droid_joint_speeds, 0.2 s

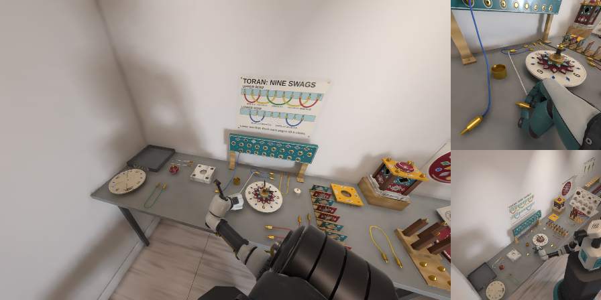R joints 1 15 84 -32 -79 132, 401 -467 -4, 46 -22 -86, -43 -90 0, 3, tips 18 33 106, 18 58 107, 6 43 74, -10 40 66, -21 39 59. Torso joints 418. Base. Head -45 35. Camera 55 -66 717, 58 -58 -58, -71 -71 0

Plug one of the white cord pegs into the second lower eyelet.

[-0.01, 0.00, 0.04, 0.01, -0.03, -0.02, 1.00, 0.003, 0.026, -0.014, 0.008, -0.023, -0.014, 0.000, 0.000, -0.008, 0.000, 0.000, -0.011, 0.002, 0.000, -0.005, 0.000, 0.000, 0.000, 0.00, 0.00, 0.00]
